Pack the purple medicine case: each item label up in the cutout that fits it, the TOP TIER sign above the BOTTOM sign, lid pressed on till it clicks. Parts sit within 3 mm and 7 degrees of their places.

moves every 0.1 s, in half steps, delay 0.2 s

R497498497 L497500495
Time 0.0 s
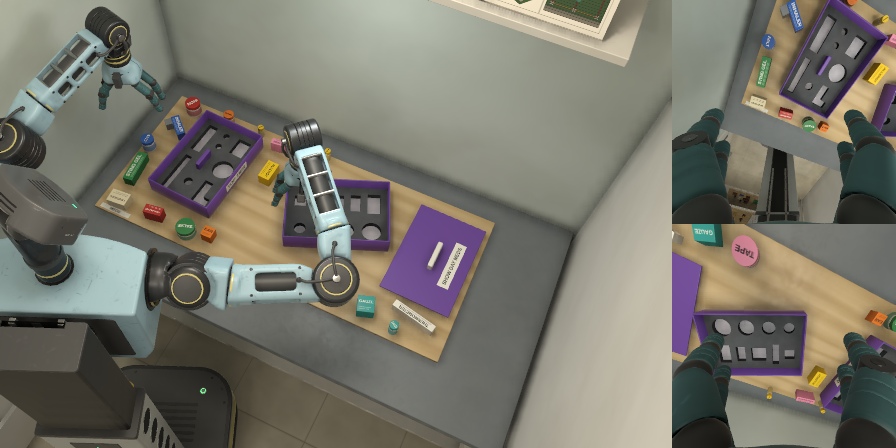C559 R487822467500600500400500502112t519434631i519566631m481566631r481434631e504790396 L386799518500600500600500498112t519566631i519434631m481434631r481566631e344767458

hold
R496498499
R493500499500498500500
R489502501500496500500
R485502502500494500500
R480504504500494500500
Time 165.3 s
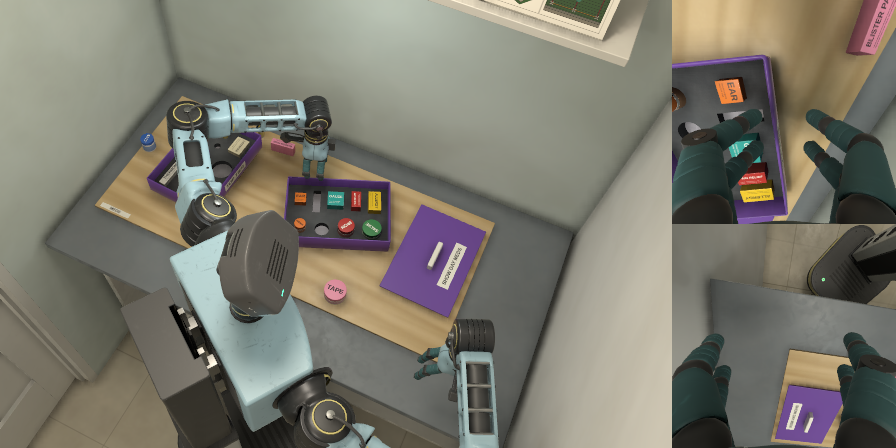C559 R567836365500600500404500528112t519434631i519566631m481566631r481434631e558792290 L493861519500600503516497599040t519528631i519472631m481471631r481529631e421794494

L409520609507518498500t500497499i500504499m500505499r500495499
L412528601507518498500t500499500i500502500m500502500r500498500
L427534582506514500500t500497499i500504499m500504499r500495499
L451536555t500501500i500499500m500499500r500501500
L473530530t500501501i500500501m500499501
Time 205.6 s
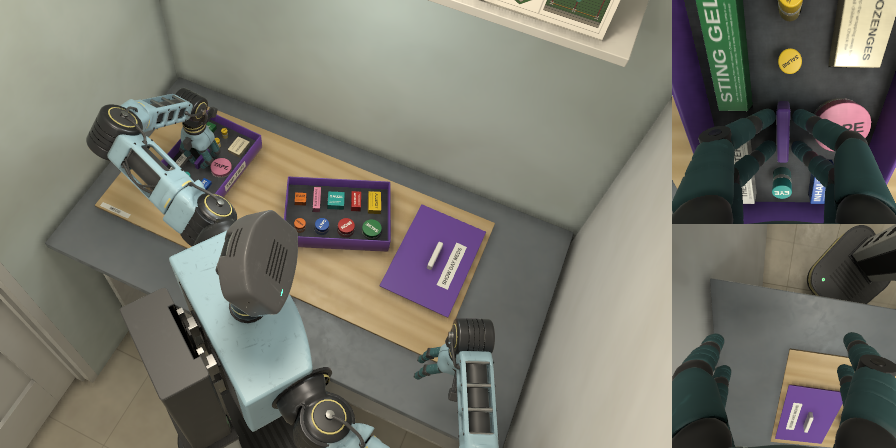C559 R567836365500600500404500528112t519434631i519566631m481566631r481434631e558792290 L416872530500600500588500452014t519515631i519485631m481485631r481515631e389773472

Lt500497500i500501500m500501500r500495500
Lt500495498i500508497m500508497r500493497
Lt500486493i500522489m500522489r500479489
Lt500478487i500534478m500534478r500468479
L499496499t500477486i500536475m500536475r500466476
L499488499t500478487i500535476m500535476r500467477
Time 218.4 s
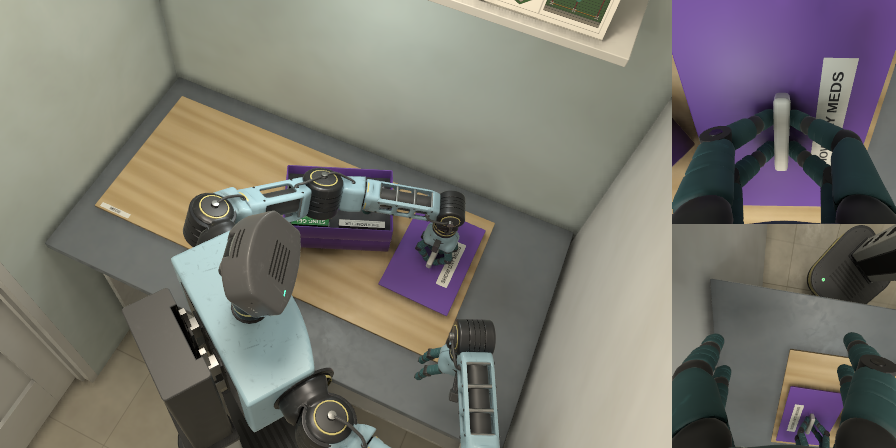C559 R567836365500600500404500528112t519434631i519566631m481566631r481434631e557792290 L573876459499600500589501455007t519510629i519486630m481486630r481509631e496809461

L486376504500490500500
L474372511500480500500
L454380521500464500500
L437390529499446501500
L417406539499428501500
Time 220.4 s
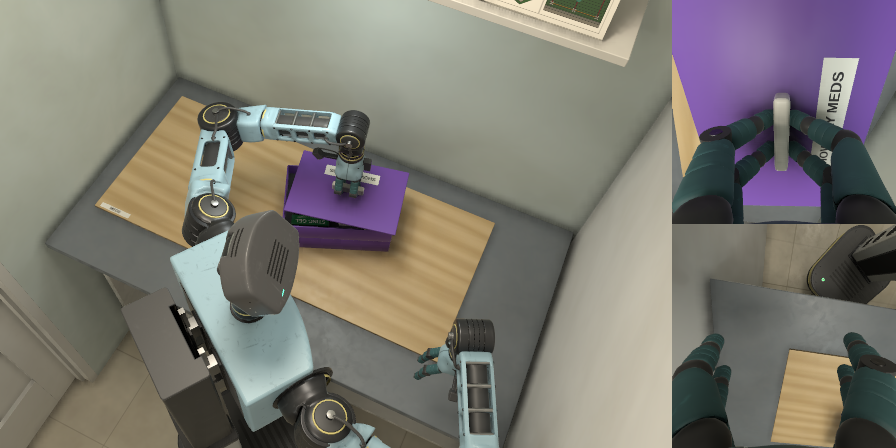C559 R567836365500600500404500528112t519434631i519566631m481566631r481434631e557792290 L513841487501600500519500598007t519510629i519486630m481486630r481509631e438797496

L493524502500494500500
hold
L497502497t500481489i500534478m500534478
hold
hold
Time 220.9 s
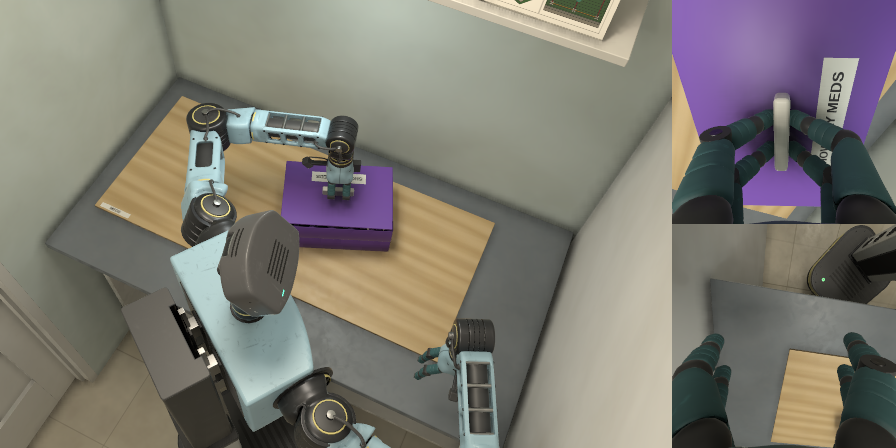C559 R567836365500600500404500528112t519434631i519566631m481566631r481434631e558792290 L509848490500600500504500600007t519510629i519486630m481486630r481509631e433798496

hold
hold
hold
hold
L501498499
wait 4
L499498499503498500500
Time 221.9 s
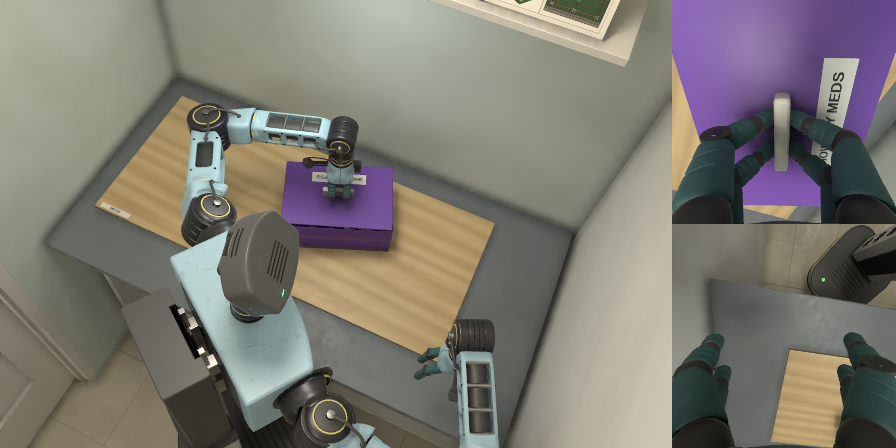C559 R567836365500600500404500528112t519434631i519566631m481566631r481434631e558792290 L509849489500600500504500600007t519510629i519486630m481486630r481509631e433798496

L499498501504496501500
L499502501506498502500
L500504500504498501500
L503504497
L502502494
L502502494499500499500
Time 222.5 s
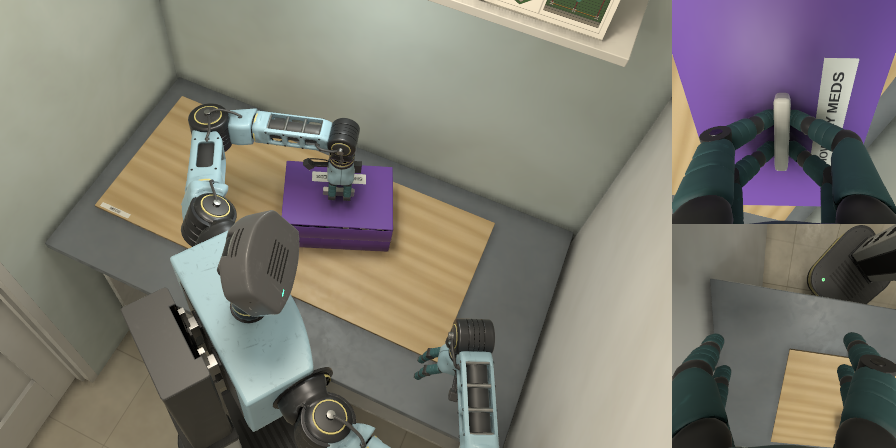C559 R567836365500600500404500528112t519434631i519566631m481566631r481434631e558792290 L509849490499600502503498600007t519510629i519486630m481486630r481509631e434798496

L501504496497500497500
L499506499
L497508500496500496500
L497510500
L499512499
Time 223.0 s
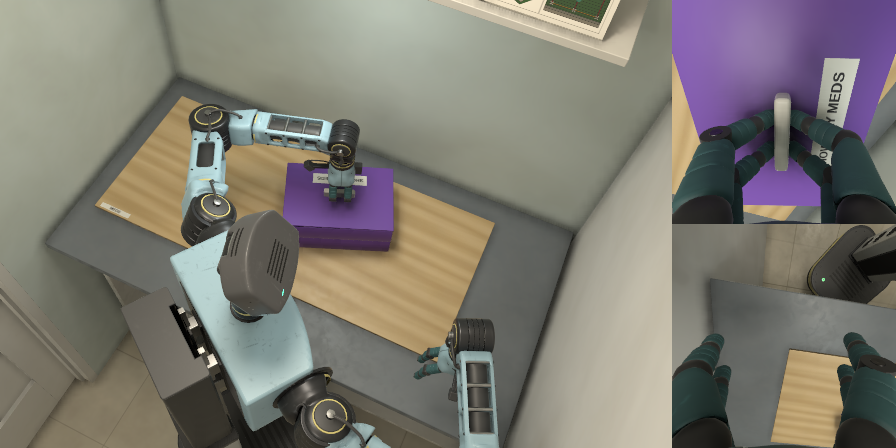C559 R567836365500600500404500528112t519434631i519566631m481566631r481434631e558792290 L510851490500600501503499600007t519510629i519487630m481486630r481509631e434799496

L499516499t500481490r500466477
L499522499499500501500
L499528499
L499532499t500479488i500533480m500533479r500466476
L499534499
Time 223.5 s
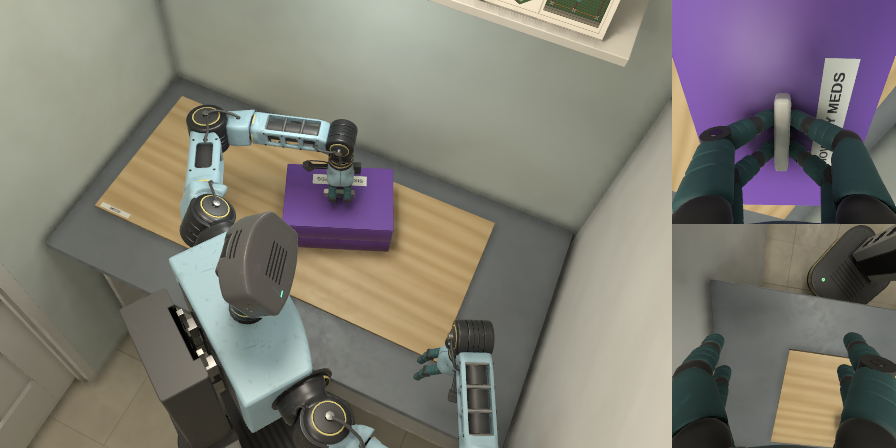C559 R566835365500600500404500528112t519434631i519566631m481566631r481434631e558792290 L510851490502600500503500600007t519510629i519487630m481486630r481509630e433799496

hold
hold
hold
L499518499
L499506499
L499500499
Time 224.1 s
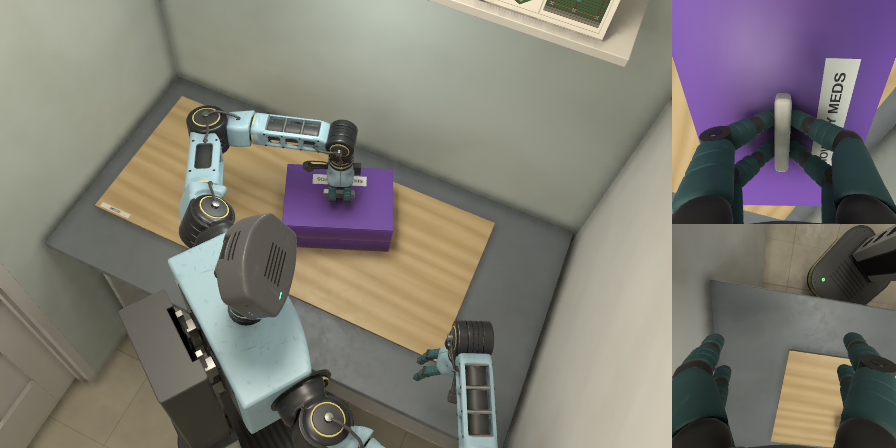C559 R566836364500600500404500528112t519434631i519566631m481566631r481434631e558792290 L510852490501600500503500600007t519510629i519487629m481486630r481510630e433799496

L499494499
hold
hold
hold
L500494497
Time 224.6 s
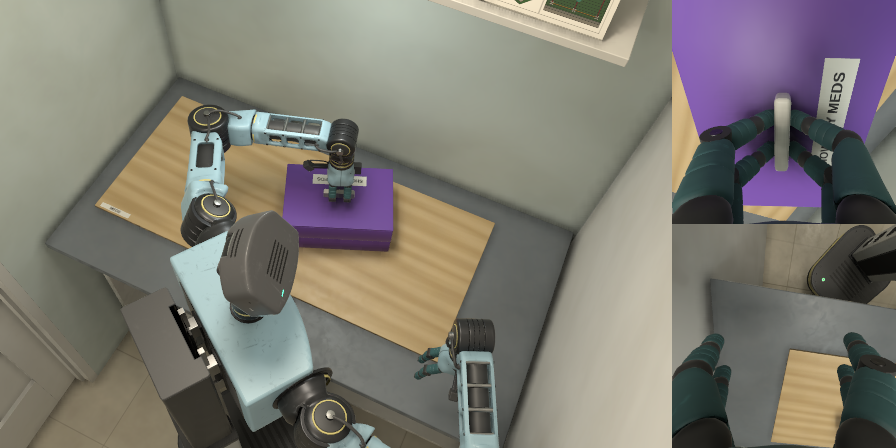C559 R567836365500600500404500528112t519434631i519566631m481566631r481434631e558792290 L510851490500600499503501600007t519510629i519487630m481486630r481510630e433799496

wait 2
L500496497501500499500
L498498496503500497500t500484492i500526486m500526486r500473484
Lt500494498i500509497m500509497r500490496
Lt500501500i500499500m500499500r500501500
Lt500503500i500497500m500497500r500503500
L499500499t500504500i500495500m500495500r500504500
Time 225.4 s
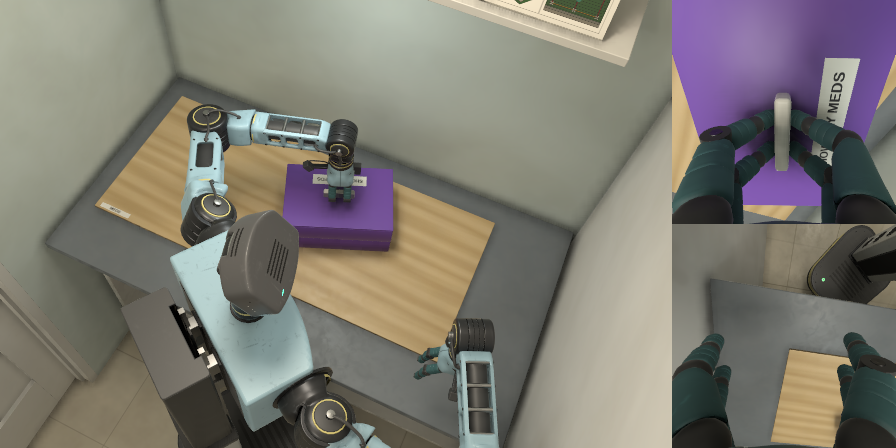C559 R567835365500600500404500528112t519434631i519566631m481566631r481434631e558792290 L510851490501600500503500600008t519511629i519486630m481486630r481510631e433799496

Lt500507500i500493500m500493500r500509499
Lt500507501i500496501m500496501r500508500
Lr500506500
L499498499i500499501
L499484499
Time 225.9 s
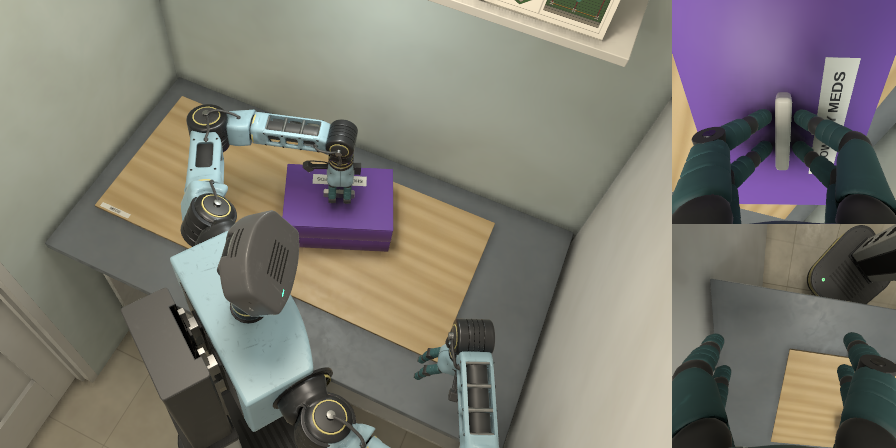C559 R567836365500600500404500528112t519434631i519566631m481566631r481434631e558792290 L510851490502600500503500600022t519518630i519480630m481479630r481519631e432799496

L497466497
L490436491
L479410481
L467398471
L458402463
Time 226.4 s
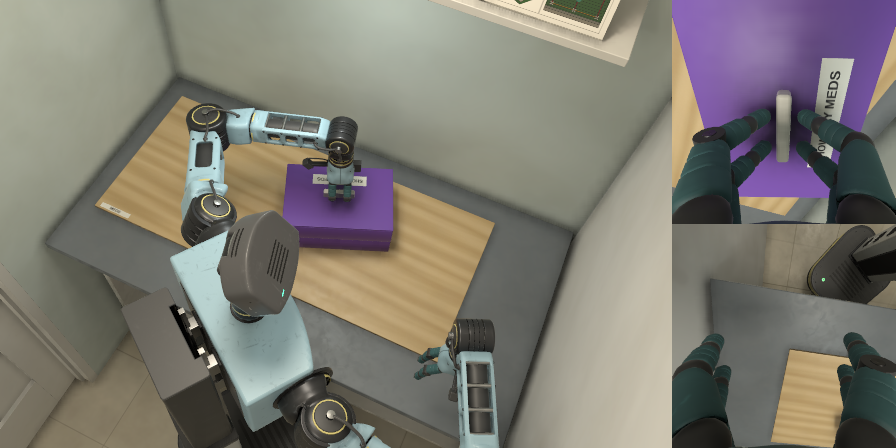C559 R567836365500600500404500528112t519434631i519566631m481566631r481434631e558792290 L510848489502600500503500600025t519521631i519479631m481479631r481521631e432798496

L461428465
L469456472
hold
hold
L494498498
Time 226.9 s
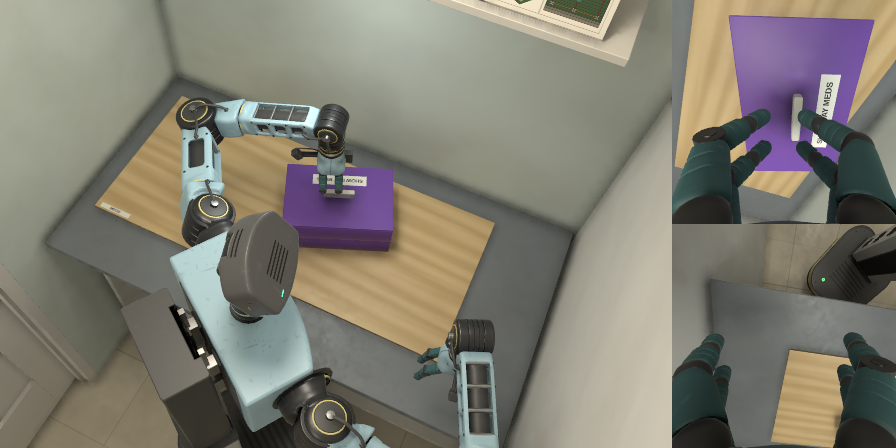C559 R567836365500600500404500528112t519434631i519566631m481566631r481434631e558792290 L503831484502600501503499600025t519521631i519479631m481479631r481521631e428793496

hold
hold
hold
hold
hold
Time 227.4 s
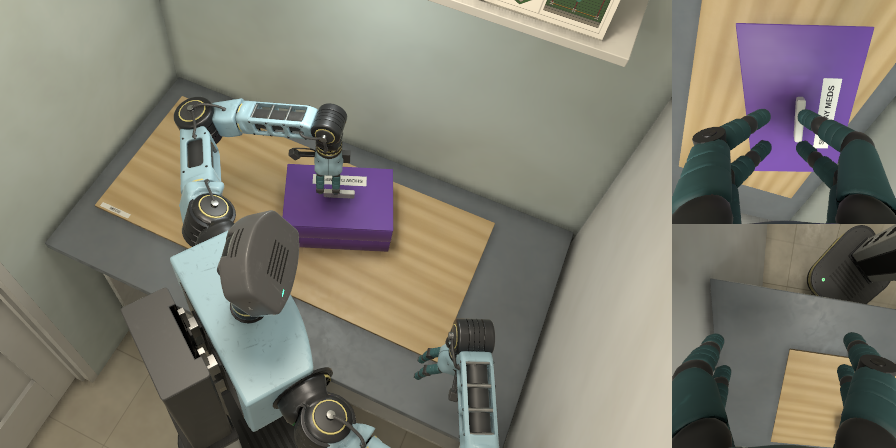C559 R567836365500600500404500528112t519434631i519566631m481566631r481434631e558792290 L502830483502600500503500600025t519521631i519479631m481479631r481521631e428793496

hold
hold
hold
hold
hold
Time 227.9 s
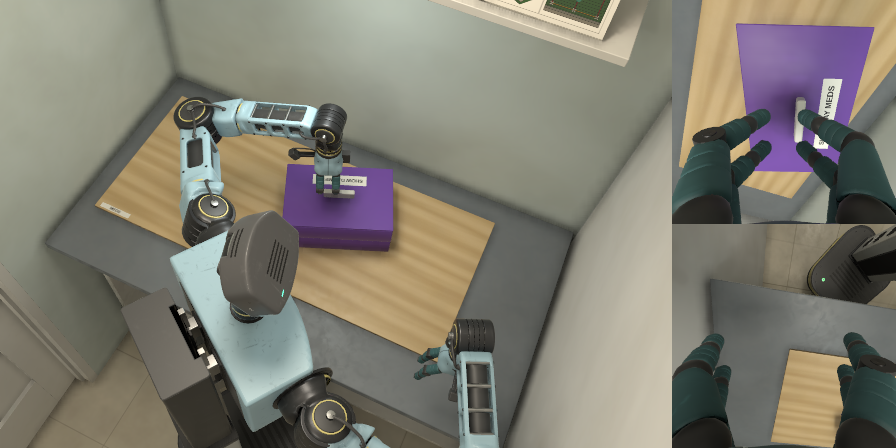C559 R567836365500600500404500528112t519434631i519566631m481566631r481434631e558792290 L502830483502600500503500600025t519521631i519479631m481479631r481521631e428793496

done
